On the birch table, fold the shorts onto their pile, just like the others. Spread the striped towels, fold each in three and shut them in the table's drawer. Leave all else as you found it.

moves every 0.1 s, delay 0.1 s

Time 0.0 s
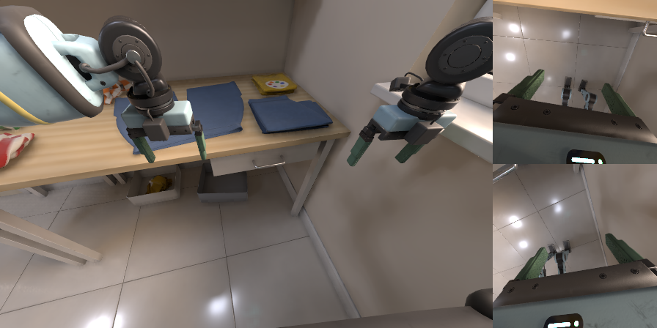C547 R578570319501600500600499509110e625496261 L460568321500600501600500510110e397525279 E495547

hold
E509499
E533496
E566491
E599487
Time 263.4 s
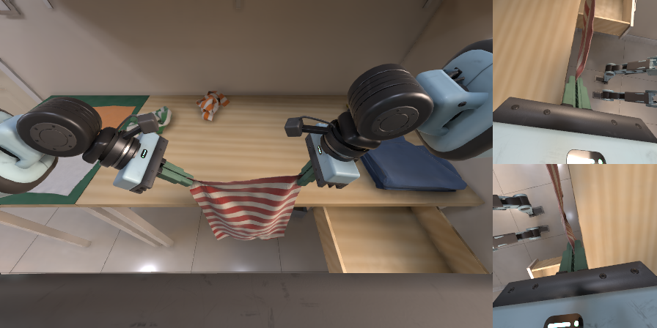C551 R534585305480598509499491600002e620524281 L468583305562578507500509400002e368550263 E500552

R500528518500500501500e496514506 L500528517e502509503
R500524518 L500526517e506511505
R499521519 L501522518e507511506
R499521520501500500500 L500522520
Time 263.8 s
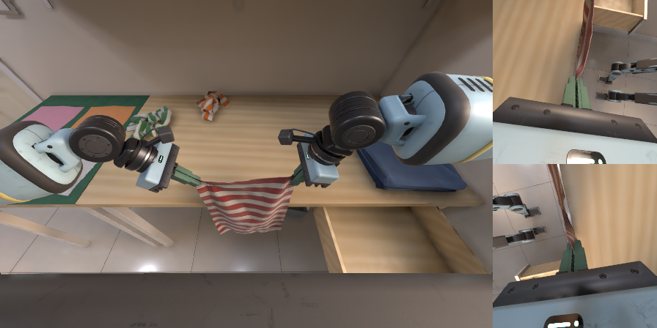C551 R534597313479597508499491600002e618530284 L468595312561579507500509400002e370556266 E500552

R500519523 L500519522501500500500
R500518525502500500500 L500518524502500500500
R500516527 L500517527
R500515529502500500500 L501515530501499500500
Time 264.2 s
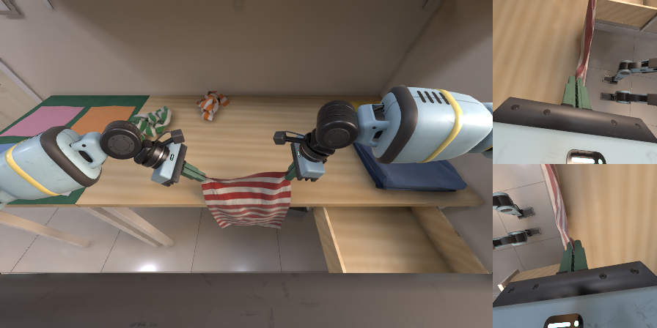C551 R534605323479597510499489599002e615535287 L468604323561578508500511401002e374561269 E500552

R499514532 L501514532502499500500
R500512534502501500500 L500513534
R500511534e486505509 L500511534501500500500e516504515
R500508530e487503508 L500508529501500500500
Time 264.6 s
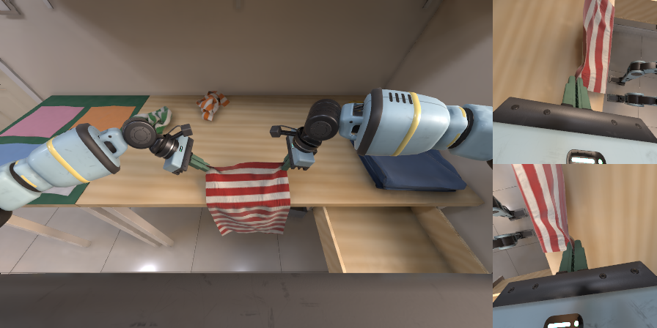C551 R534612339479597513500487599002e608540292 L468611339562578510500513401002e383565277 E500552

R500504522501500500500e490503506 L500505522
R500502511 L500502512501500500500
hold
hold
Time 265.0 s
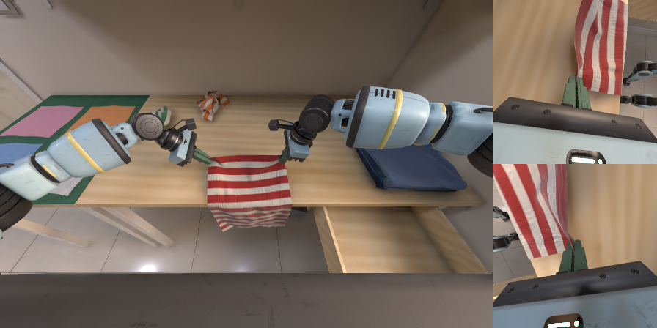C551 R534613345479597513500486599002e605541294 L468612345562578511500514401002e386565280 E500552

hold
hold
hold
hold
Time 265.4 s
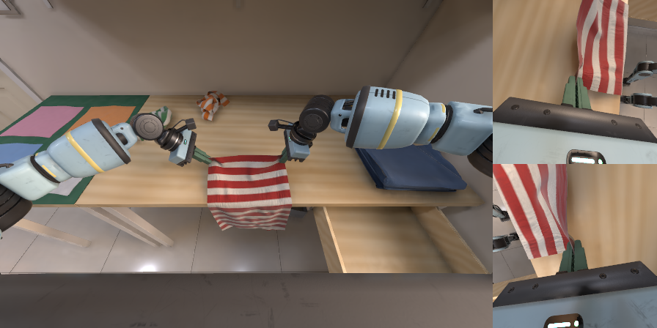C551 R534613345479597514500486599002e605541294 L468612345562578511500514401002e386565280 E500552

B503500500
B512500500
B525500500
R500502504 B538500500
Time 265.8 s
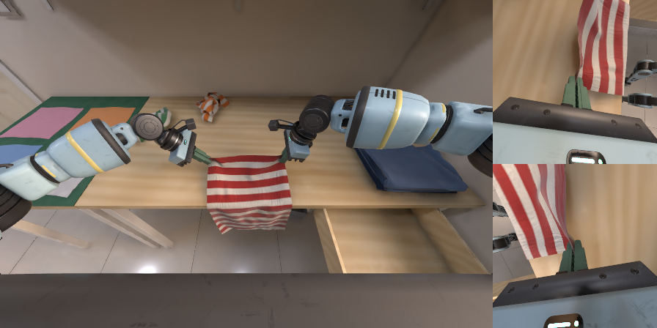C551 R534613346479597514500485599002e605541294 L468611346562578511500514401002e386566280 E500551

B549500500
B557500500
B560500500
B559500499
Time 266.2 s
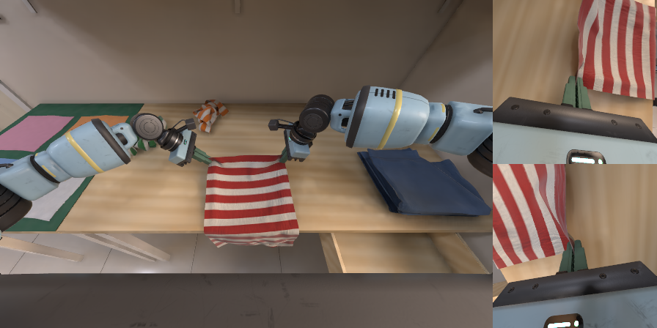C551 R534613345479597514500486599002e605541290 L468612345562578511500514401002e386565276 E500552

B556500499
B550501500
B540501500
B527500500
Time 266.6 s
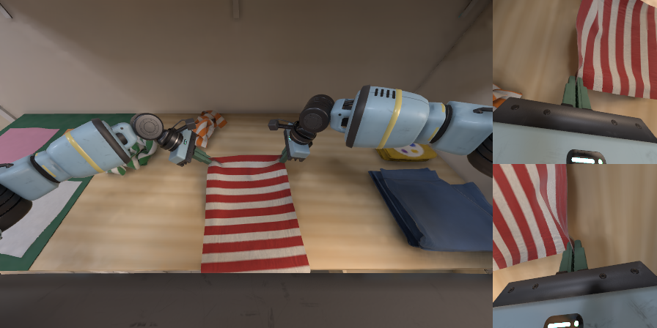C552 R534614345479597513500486599002e605541293 L468612345562578511500513401002e386565279 E500552

B513500500
hold
hold
hold
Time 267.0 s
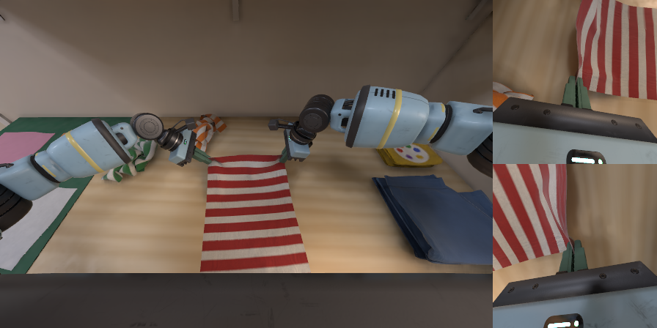C551 R534613345479597514500486599002e605541294 L468612345562578511500514401002e386565280 E500552

hold
hold
hold
hold
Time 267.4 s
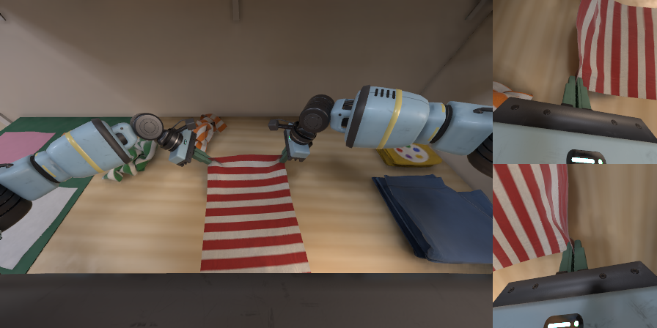C551 R534613345479597514500486599002e605541294 L468612345562578511500514401002e386565280 E500552

hold
hold
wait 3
R501502502 L501502503500500501500
R502504504499500500500 L502503506499500502500
